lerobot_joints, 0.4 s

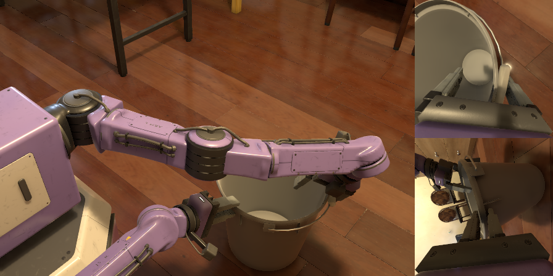R joints 64 -19 90 73 31 30 109, 365 399 260, 17 91 -38, -6 -37 -93, 21. L joints 91 14 -76 39 -164 117 28, 475 605 230, -44 6 -89, 79 50 -36, 91. Torso joints 47. Camera 751 -112 1048, -50 55 -67, 74 67 0
{"right_j1.pos": 64.1, "right_j2.pos": -18.8, "right_j3.pos": 90.4, "right_j4.pos": 72.5, "right_j5.pos": 31.1, "right_j6.pos": 29.8, "right_j7.pos": 109.2, "right_grip.pos": 22, "left_j1.pos": 90.9, "left_j2.pos": 14.4, "left_j3.pos": -75.9, "left_j4.pos": 39.2, "left_j5.pos": -163.9, "left_j6.pos": 117.1, "left_j7.pos": 27.8, "left_grip.pos": 97, "t1.pos": 46.6}

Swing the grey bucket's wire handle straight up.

{"right_j1.pos": 64.1, "right_j2.pos": -18.8, "right_j3.pos": 90.4, "right_j4.pos": 72.4, "right_j5.pos": 31.2, "right_j6.pos": 29.7, "right_j7.pos": 109.1, "right_grip.pos": 12, "left_j1.pos": 90.8, "left_j2.pos": 14.5, "left_j3.pos": -75.9, "left_j4.pos": 39.1, "left_j5.pos": -164.0, "left_j6.pos": 117.1, "left_j7.pos": 27.9, "left_grip.pos": 97, "t1.pos": 46.6}
